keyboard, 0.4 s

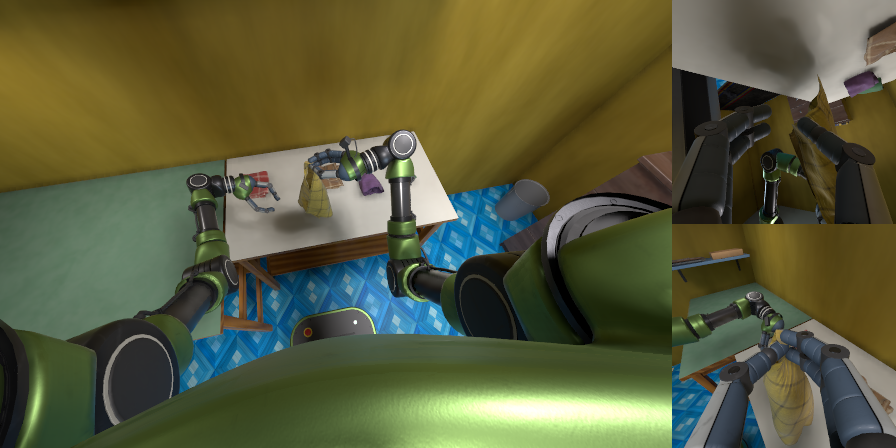R -62 497 443, -91 29 29, 31 0 95, 0, tips 0 -3 146, 12 5 147, -12 8 148. L -237 717 452, 78 58 -22, 46 -31 83, 29, tips 0 24 145, 12 -22 147, -12 -22 147. Base. Head -11 63. Camera 853, 0 89 45, 100 0 0

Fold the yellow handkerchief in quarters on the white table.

L> d4 r4 s5 z6 thumb 0 3 0 index 0 -3 0 middle 0 -3 0
